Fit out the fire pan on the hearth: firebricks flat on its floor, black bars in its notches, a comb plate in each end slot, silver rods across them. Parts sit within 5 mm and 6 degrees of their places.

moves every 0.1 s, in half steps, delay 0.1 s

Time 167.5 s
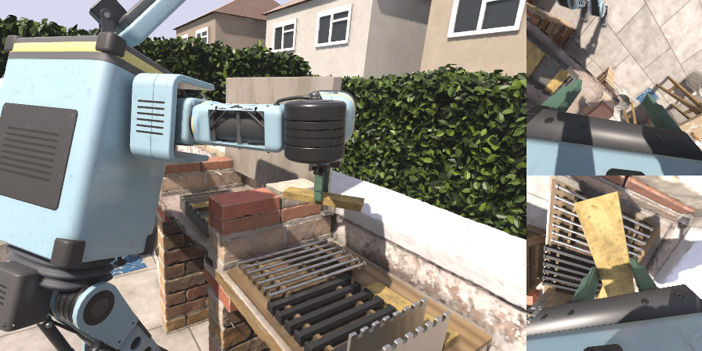C515 R540568457505600505540493591056e521515378 L359530556500600500409500542109e288504546

R426488607499474502500
R431494610499474502500
R433496611500474500500
R433496611500476500500
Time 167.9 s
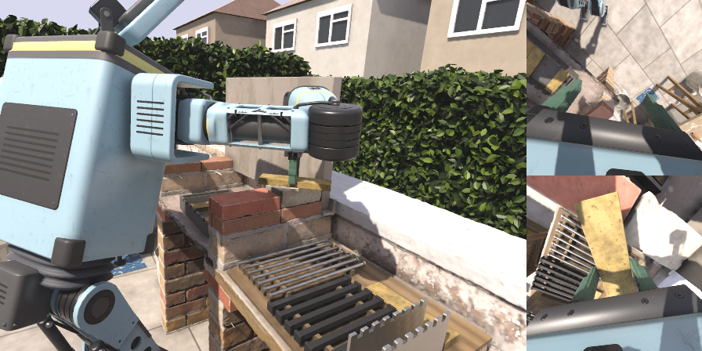C515 R522565483502600506519494598056e536518408 L359530556500600500409500542109e288504546

R434498610502476501500
R434500610502474501500
R432506609500474500500e498508633
R429512606500474500500e487508629
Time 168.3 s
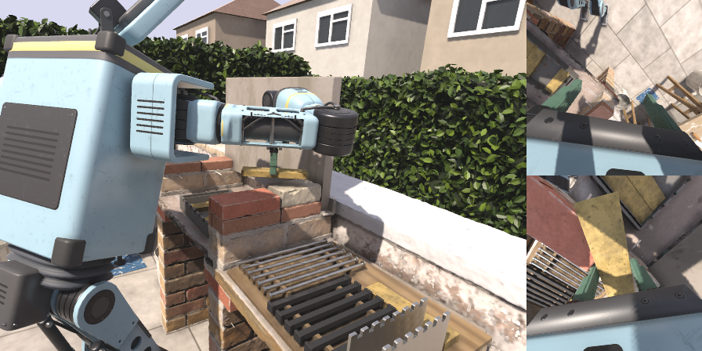C515 R507565507501600506500494600056e538521438 L359530556500600500409500542109e288504546

R425524600502474501500e476514620
R420538593502474501500e469520612
R418554584500476500500e462526605
R418560577503476499500e455530597
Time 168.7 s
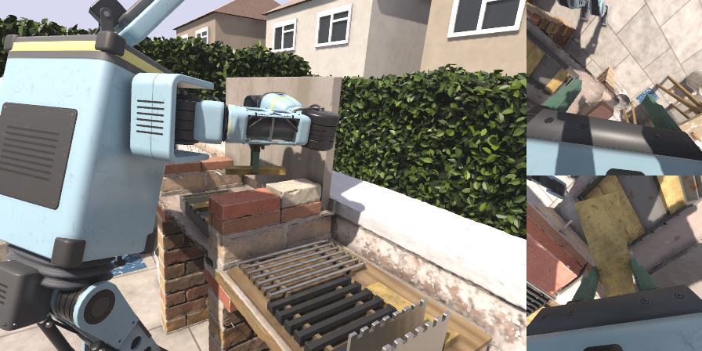C515 R493571526499600506484494598056e534524457 L359530556500600500409500542109e288504546

R418564573503474499500e450532586
R418572568500476500500e444536581
R418572568502476501500e437536579
R419572566502476501500e433536572
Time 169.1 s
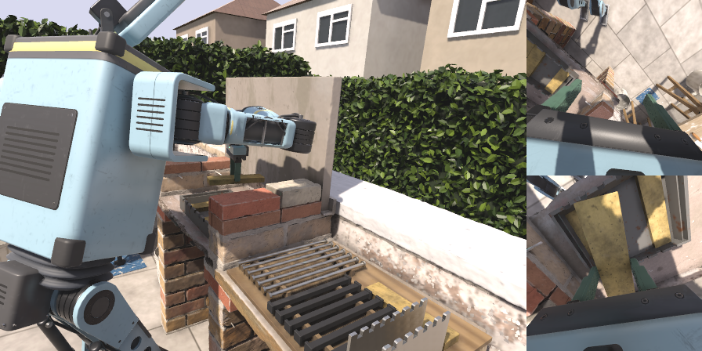C515 R472587544498600506464494593056e519533481 L359530556500600500409500542109e288504546

R431564559500476500500e434532561
R443554550502480501500e441526549
R464548530502488501500e461524528
R484538516e479518513
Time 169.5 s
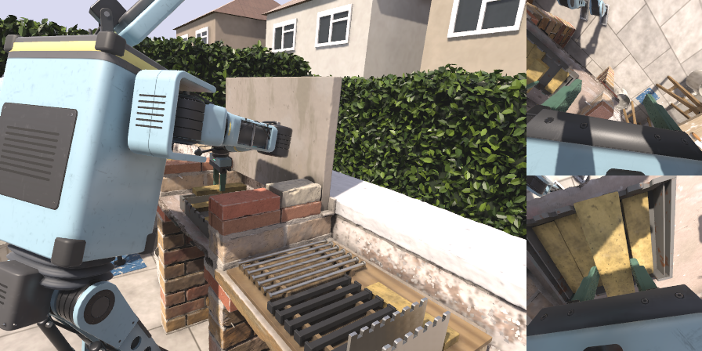C515 R457601556497600506450493586056e507540492 L359530556500600500409500542109e288504546

R497524505
R501518498
R503506499
hold
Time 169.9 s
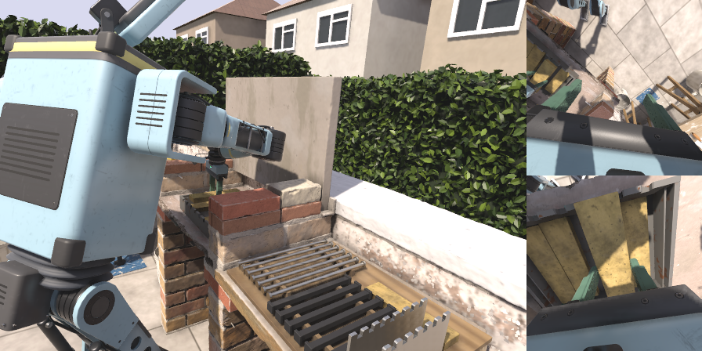C515 R456606557497600507449493586056e505542492 L359530556500600500409500542109e288504546

R502498501
hold
hold
hold
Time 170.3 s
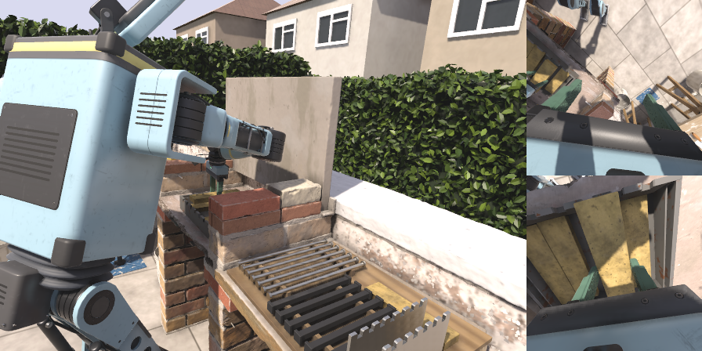C515 R456607557497600506449493586056e505542492 L359530556500600500409500542109e288504546

R502500501503500495500
R502502501506500490500
R502508501505500491500
R500510500
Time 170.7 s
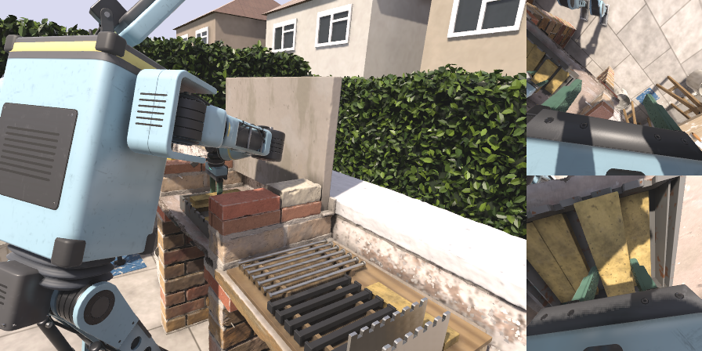C515 R457608557502600509449493585056e505542493 L359530556500600500409500542109e288504546

R498514496
R495514497
R495516497
R498516499499500502500
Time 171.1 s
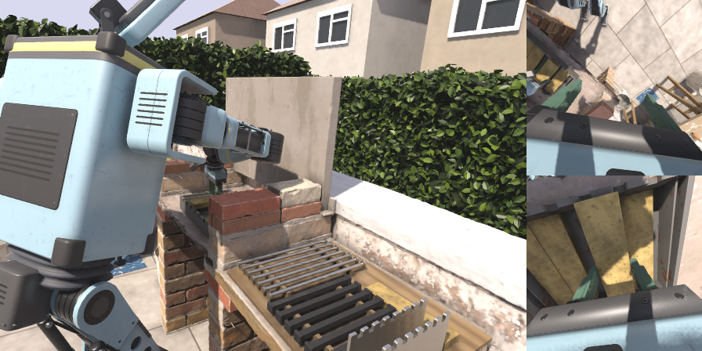C515 R456611557502600509449493585056e504543493 L359530556500600500409500542109e288504546

R502522501496500507500
R502526504494500510500
R502530501
R499528502
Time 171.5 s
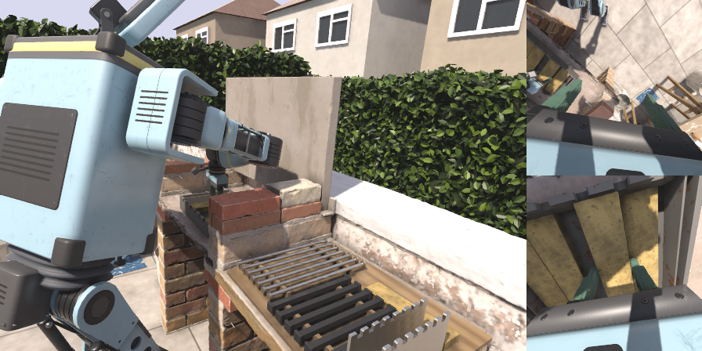C515 R457617557497600506449493586056e503547492 L359530556500600500409500542109e288504546

R496518507
R493506512
R491498516
R490496517
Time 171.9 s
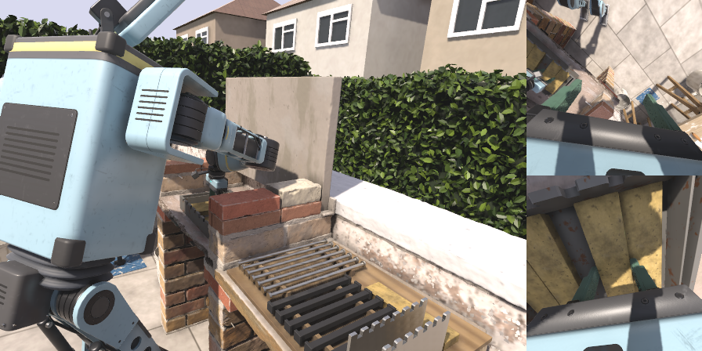C515 R455621559497600506449493586056e500549493 L359530556500600500409500542109e288504546

R491496516
R493496512e488492512
R497498505
R500500500
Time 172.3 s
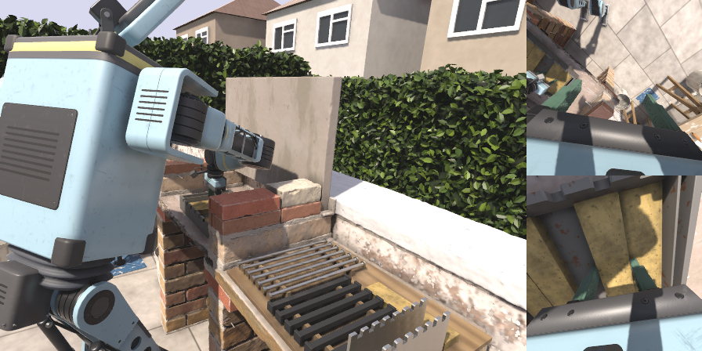C515 R454621562497600506449493586056e498548495 L359530556500600500409500542109e288504546

hold
R501498498
hold
hold
R500500500500500500510
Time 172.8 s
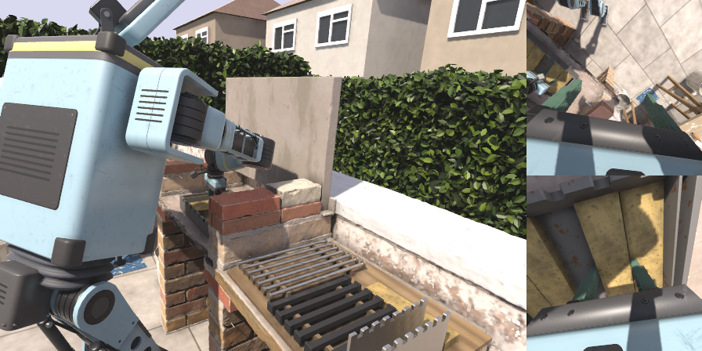C515 R454621561497600506449493586056e498548495 L359530556500600500409500542109e288504546

R500500500500500500507
hold
hold
hold
hold
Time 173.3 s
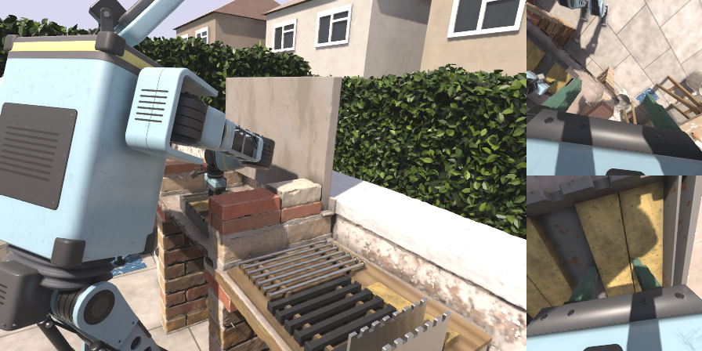C515 R454621562497600506449493586063e498549495 L359530556500600500409500542109e288504546

R501478498
R501452498
R500420500
R501398498e519448507
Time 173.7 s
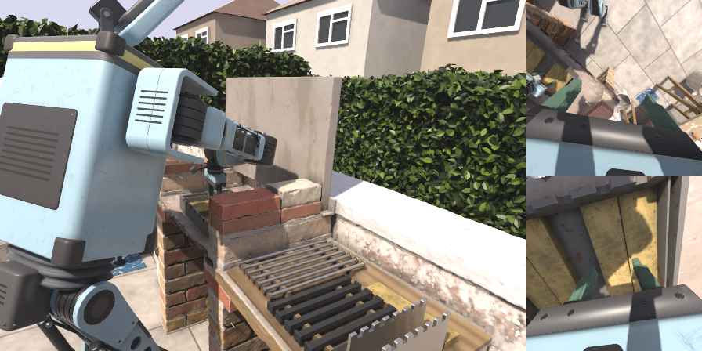C515 R454612561497600506449493586063e500544495 L359530556500600500409500542109e288504546

R505382496e523438504
R515380486498502499500e531440495
R538398462497510501500e550452474
R561420439497520501500e569462450
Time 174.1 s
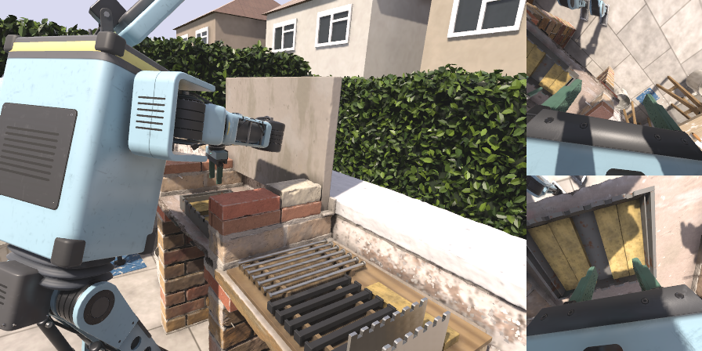C515 R458587558497600506452493587063e508532493 L359530556500600500409500542109e288504546

R579442424497524501500
R586460416498526499500
R589472411498528499500
R589472411497528501500
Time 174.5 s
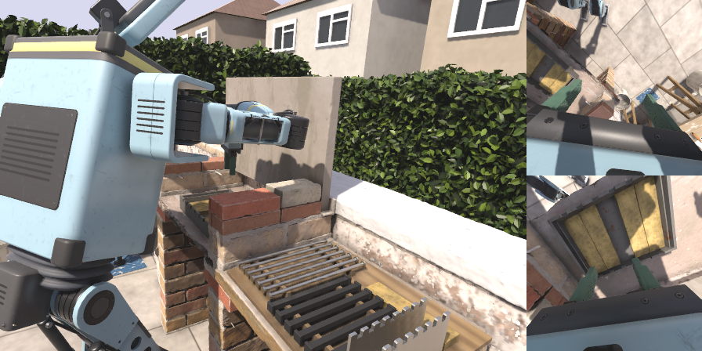C515 R476577540498600506469494595063e524528476 L359530556500600500409500542109e288504546

R588472413497526501500e558480397
R589472411497526501500e549478392
R587476407497528501500e542482385
R583480405497530501500e532486382
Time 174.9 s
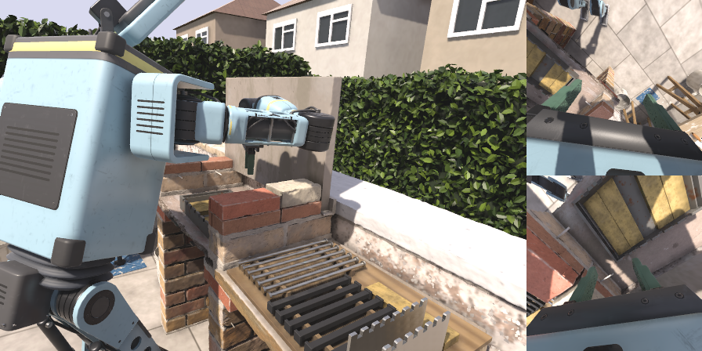C515 R495571521499600505489495599063e535524452 L359530556500600500409500542109e288504546

R578484402497528501500e522486379
R576488398497526501500
R570494395497524501500
R567498393498524499500
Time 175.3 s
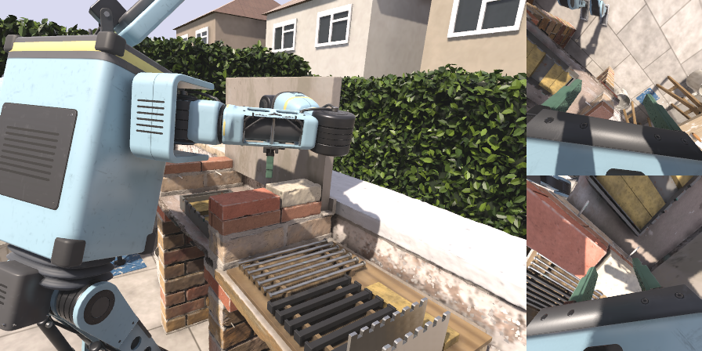C515 R512568499499600504509496600063e538521424 L359530556500600500409500542109e288504546

R567504393498524499500
R569510394497524501500
R571518398497524501500
R572526401497526501500
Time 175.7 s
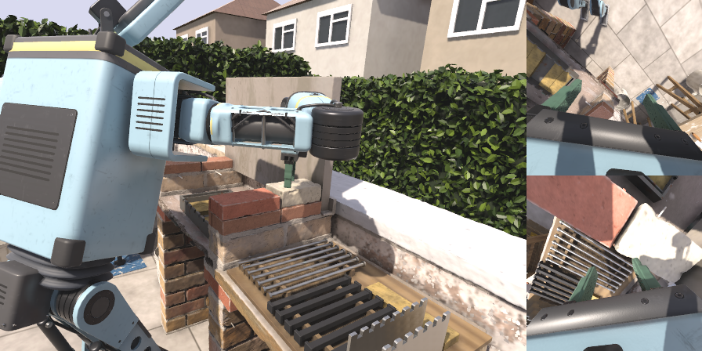C515 R527570476500600503527497596063e532517397 L359530556500600500409500542109e288504546

R576536405498528499500e454484413
R578542411498530499500e456488428
R577548415498530499500e461492440
R577550415500528500500e469490459
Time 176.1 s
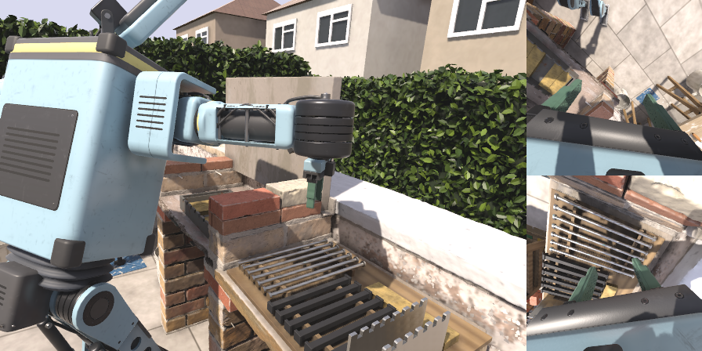C515 R541578458501600502544498590063e525515384 L359530556500600500409500542109e288505546

R579552416499526502500e475492467
R580552415497526501500e483494478
R579552416498526499500e487498486
R579552416498526499500e494500494
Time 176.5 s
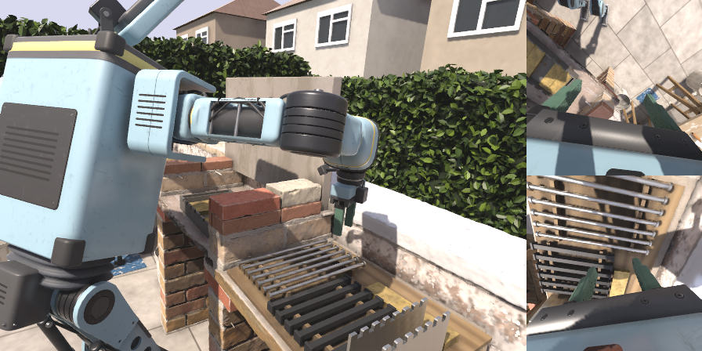C515 R558589440500600501561500579063e519513376 L359530556500600500409500542109e288504545

R579552416498526499500e500504500
R578552418498526499500e510508511
R579552416498526499500e514514515
R578552418498526499500
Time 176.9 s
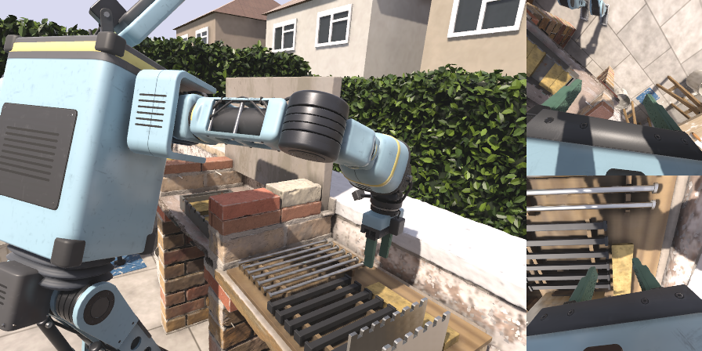C515 R578602419500600499577501564063e520515377 L359530556500600500409500542109e288504546

R569546429498524499500
R554540443498520499500
R535536465501512498500
R519534483
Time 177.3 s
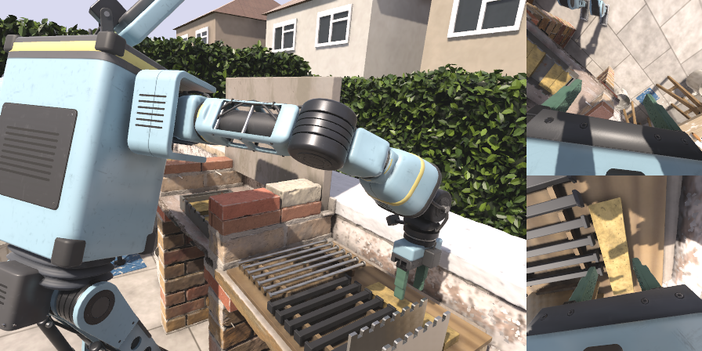C515 R589611406500600499586501552063e525519384 L359530556500600500409500542109e288504546

R507526495
R500518500
hold
R499502502
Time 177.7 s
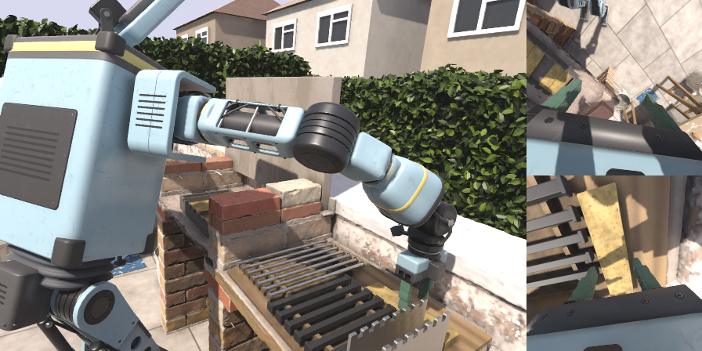C515 R590615405501600499585500552063e526520386 L359530556500600500409500542109e288504546

hold
hold
hold
R509506505
R516510509500502500500
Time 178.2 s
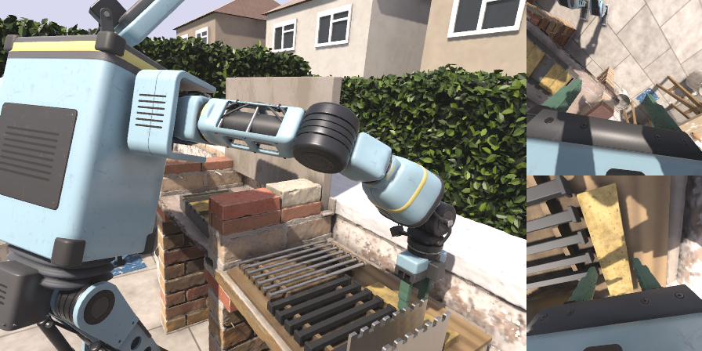C515 R591615405501600499586500552063e527520387 L359530556500600500409500542109e288504546

R512514507
R503514502
R498512499
R495508497
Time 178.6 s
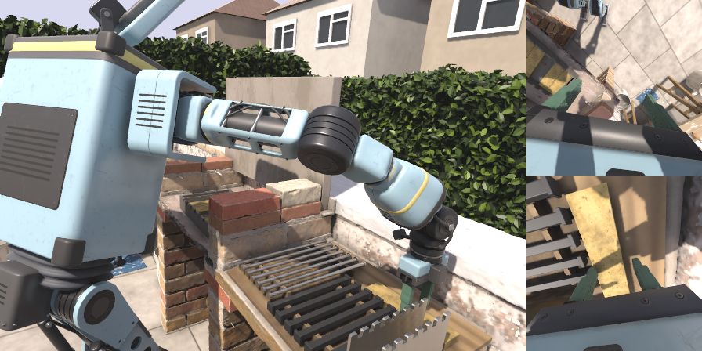C515 R592618406501600499586500551063e529521390 L359530556500600500409500542109e288504546

R493504496
R491502495
R494502494
R496504495
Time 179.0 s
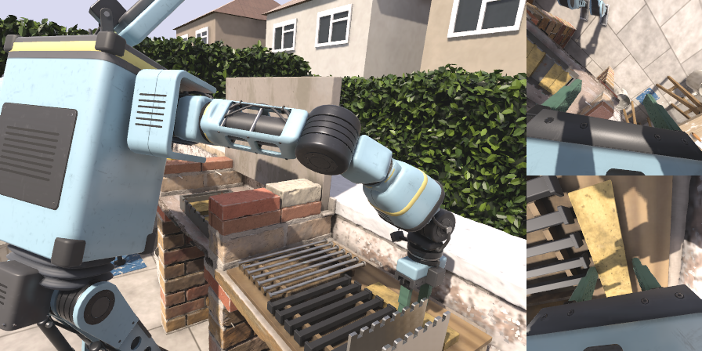C515 R591619406501600499586500551062e528521389 L359530556500600500409500542109e288504546

R498508499
R500510500
hold
hold
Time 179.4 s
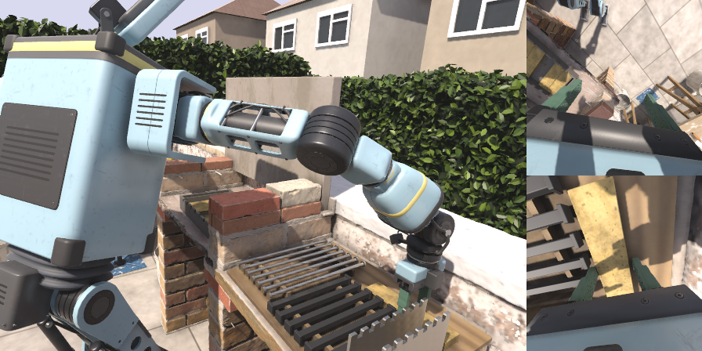C515 R591620405501600499586500551063e528521390 L359530556500600500409500542109e288504546

hold
R500500500500500500460
R502500501500500500460
R502500501500500500460
R501500503500500500490
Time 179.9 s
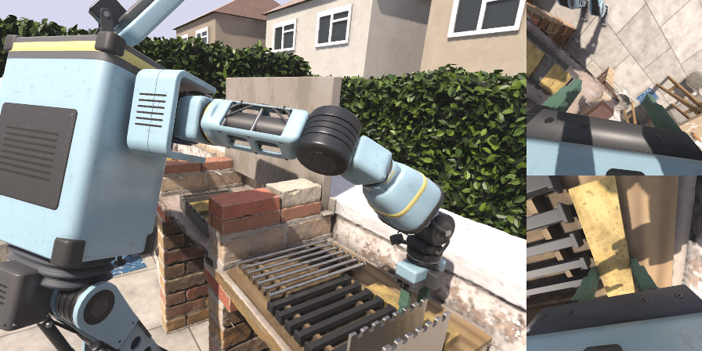C515 R591620405500600499586500551056e529521390 L359530556500600500409500542109e288504546

R501500503500500500490
R500500500500500500490
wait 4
R499478502
R493454508500498500500
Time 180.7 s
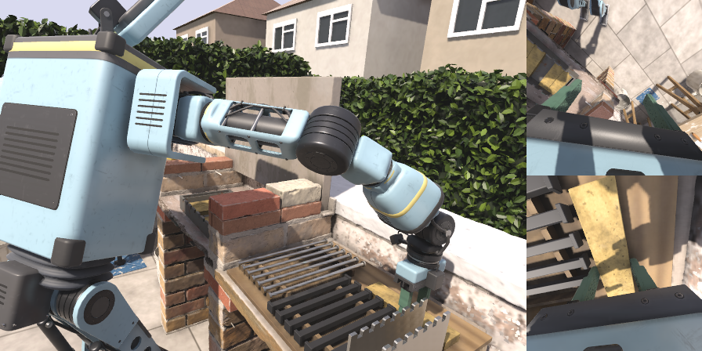C515 R590620405500600498586501551056e529521390 L359530556500600500409500542109e288504546

R472430521500490500500
R448412537502482501500
R433404551503478499500e455474439
R425408558500476500500e455480446
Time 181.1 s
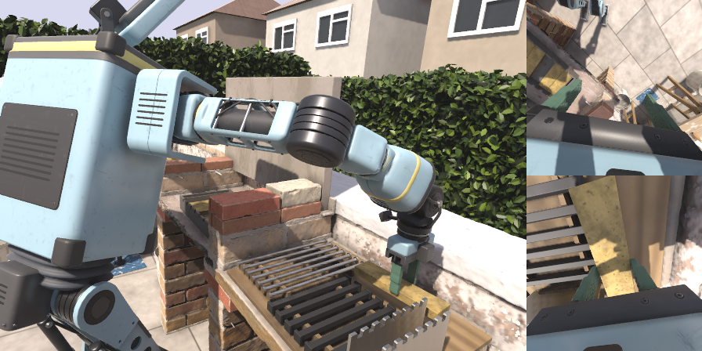C515 R581602413501600499580500561056e520515377 L359530556500600500409500542109e288504546

R423410561500474500500
R421410563502472501500
R418412561501472503500
R417412563501474503500
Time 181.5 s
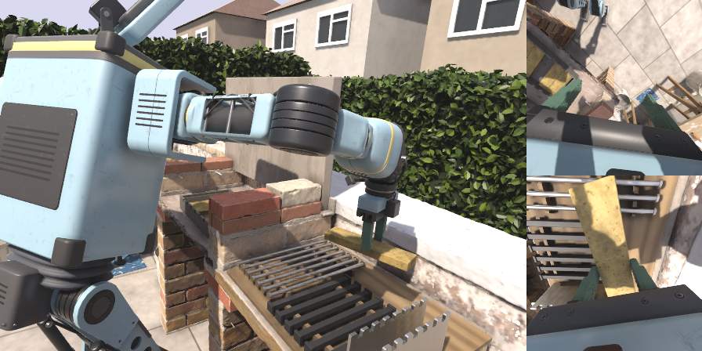C515 R565583426501600499566500575056e513511370 L359530556500600500409500542109e288504546

R418418568499474502500e497498498
R419428575499474502500e510506511
R419440587502472501500e524506523
R420454597502470501500e540510542
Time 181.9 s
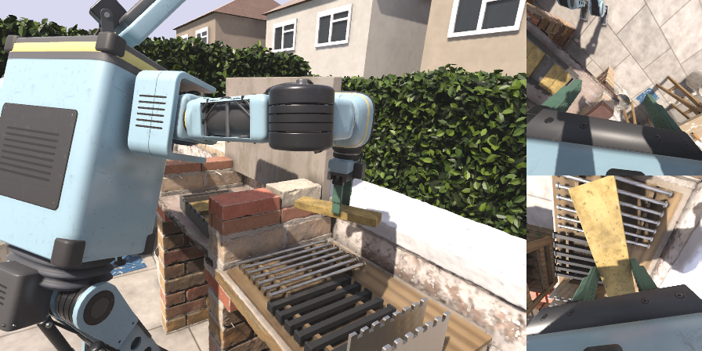C515 R548568442502600499551500586056e515510372 L359530556500600500409500542109e288504546

R425470604501470503500e556518563
R429484609501472503500
R432492613499472502500
R432498613499472502500
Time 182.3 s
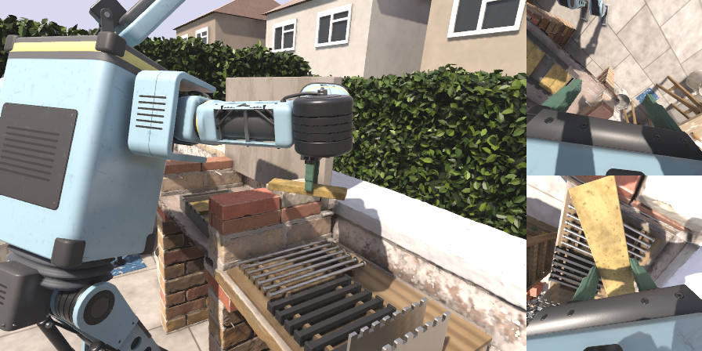C515 R532564465501600499531501595056e528515389 L359530556500600500409500542109e288504546

R432498613502474501500
R433496611502474501500
R434496612500474500500e533526638
R434498612500474500500
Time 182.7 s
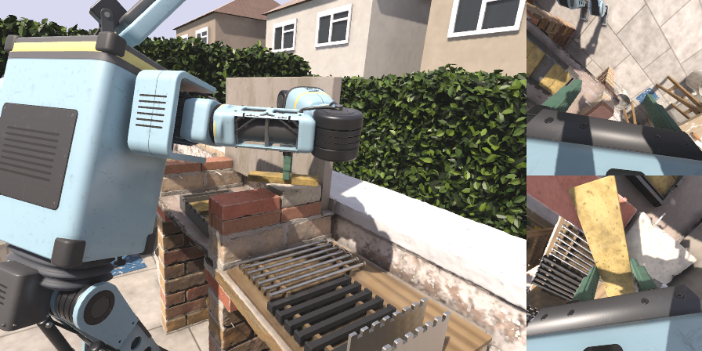C515 R517564490501600499512501599056e538521417 L359530556500600500409500542109e288504546

R433498611502474501500
R431504610502472501500
R429514609502470501500
R426526603500470500500e472518623
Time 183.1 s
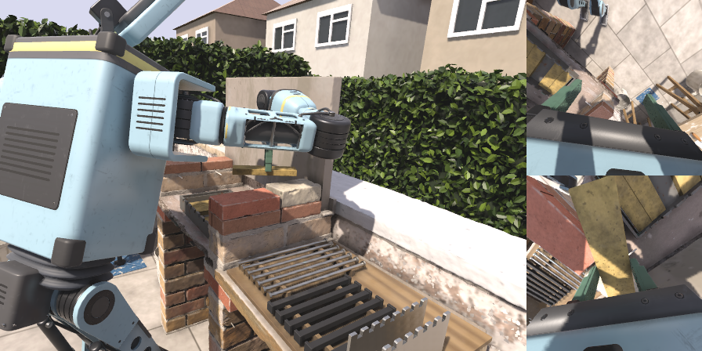C515 R503566514501600500491500600056e537526446 L359530556500600500409500542109e288504546

R424542595500472500500e466520610
R424556587502474501500e459526599
R422570577502476501500e456536588
R425576569502474501500e452538578
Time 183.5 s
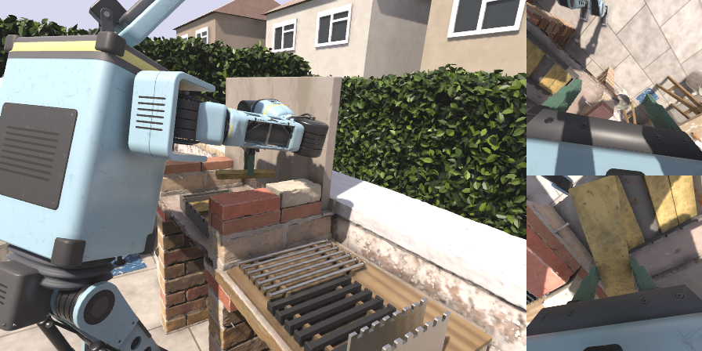C515 R488576531501600500474501597056e530530464 L359530556500600500409500542109e288504546

R425584565499474502500e446540573
R428580564502474501500e440538567
R433574558502476501500e441534558
R445566547502478501500e448530546
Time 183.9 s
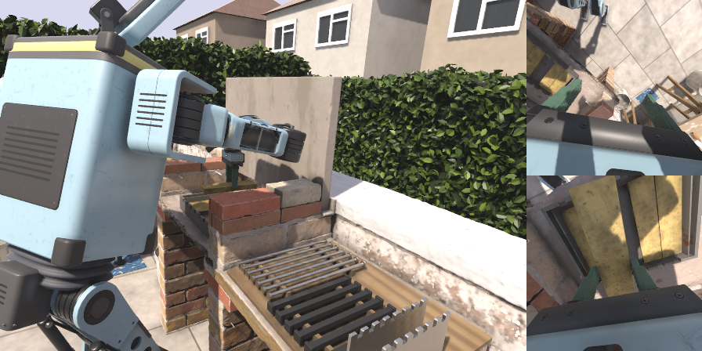C515 R472594545501600500456500590056e518538481 L359530556500600500409500542109e288504546

R464552530e465524528
R485540514e481520512
R498526503499500502500e492512502
R500516500e498506499
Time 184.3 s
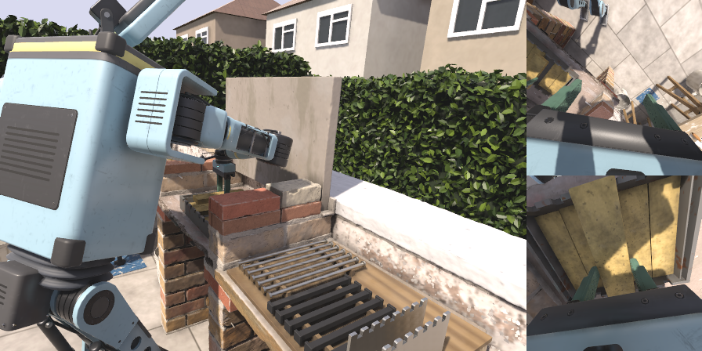C515 R465605551501600500449500586056e510544488 L359530556500600500409500542109e288504546

R500508500
hold
hold
hold
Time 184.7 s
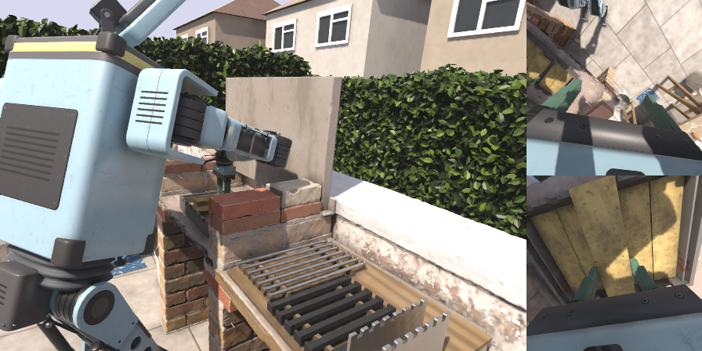C515 R465606551500600500449500586056e509545488 L359530556500600500409500542109e288504546

R501498498
hold
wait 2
R500498500503500495500
R502502501506500490500
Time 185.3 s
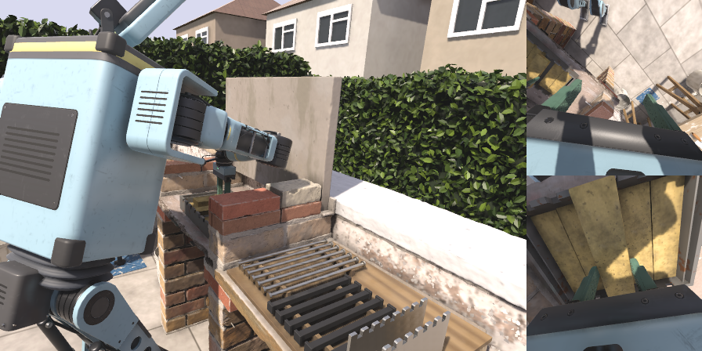C515 R465606551501600500449500586056e510545488 L359530556500600500409500542109e288504546

R500506500505502491500
R500512500
R497514498500500500500
R495514497
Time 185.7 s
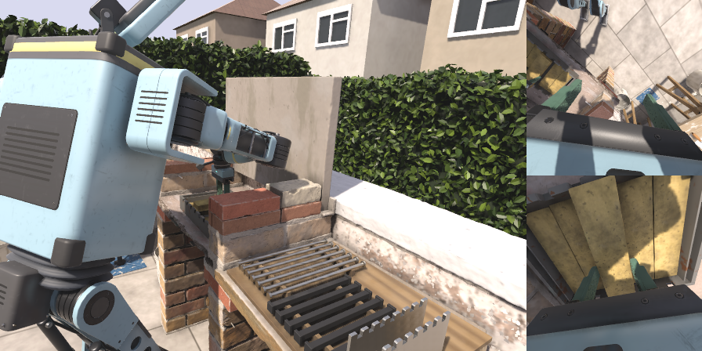C515 R465609551506600503450500586056e509546488 L359530556500600500409500542109e288504546

R497514498
R498518499499500502500
R502524501496500507500
R503528502494500510500
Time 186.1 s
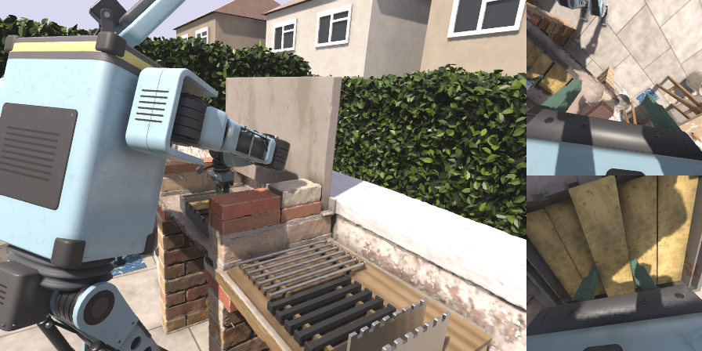C515 R465614551504600502450500586056e508549487 L359530556500600500409500542109e288504546

R503526502
R500524500
R498518499
R498512499
